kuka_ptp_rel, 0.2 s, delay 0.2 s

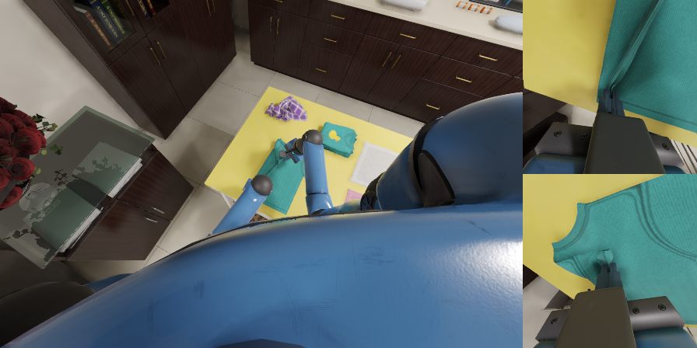R joints 19 0 95 19 -85 54, 476 -271 848, 26 26 -93, -91 -26 -33, 3. L joints -54 3 92 -16 -91 9, 360 -68 845, 27 10 -96, -67 -70 -26, 3. Torso joints 760. Base. Camera 86 -19 1667, 38 -13 -91, -31 -95 0

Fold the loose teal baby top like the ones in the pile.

R: PTP_REL {A1 0.39, A2 -0.52, A3 0.59, A4 0.04, A5 -0.21, A6 -0.36}
R: GRIP(16.3)
L: PTP_REL {A1 -0.47, A2 0.38, A3 -0.28, A4 0.65, A5 -0.47, A6 0.94}
L: GRIP(16.4)
